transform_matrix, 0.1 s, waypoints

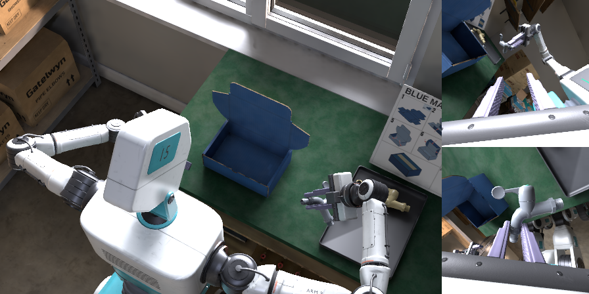R 413 -275 911, 0 62 -79, -72 -55 -43, 25. L 342 122 899, 1 -100 0, -44 0 90, 50. Base. Camera -399 -509 2549, 44 29 -85, 50 -86 -3
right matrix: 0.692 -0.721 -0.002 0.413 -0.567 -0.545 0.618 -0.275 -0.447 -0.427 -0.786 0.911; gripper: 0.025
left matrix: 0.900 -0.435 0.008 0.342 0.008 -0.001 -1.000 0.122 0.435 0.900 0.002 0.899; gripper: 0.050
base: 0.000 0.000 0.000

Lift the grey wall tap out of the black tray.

right matrix: 0.545 -0.838 -0.026 0.409 -0.505 -0.352 0.788 -0.204 -0.670 -0.416 -0.615 0.924; gripper: 0.000
left matrix: 0.902 -0.432 0.006 0.343 0.000 -0.013 -1.000 0.122 0.432 0.902 -0.011 0.900
